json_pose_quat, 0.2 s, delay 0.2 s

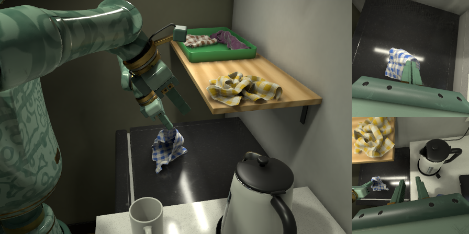R 473 -218 397, 56 8 -83, 13 -99 0, 28. L 504 102 157, 51 -2 -86, -4 -100 0, 2. Base. Camera 348 -768 679, 18 86 -48, 98 -21 -1
{"right": {"position": [0.473, -0.218, 0.397], "rotation": [0.022, -0.953, -0.063, -0.294], "gripper": 0.028}, "left": {"position": [0.504, 0.102, 0.157], "rotation": [0.006, 0.964, -0.022, 0.263], "gripper": 0.002}, "base": [0.000, 0.000, 0.000]}

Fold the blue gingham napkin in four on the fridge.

{"right": {"position": [0.473, -0.218, 0.398]}, "left": {"position": [0.496, 0.108, 0.201], "rotation": [0.018, 0.963, -0.065, 0.263], "gripper": 0.003}}
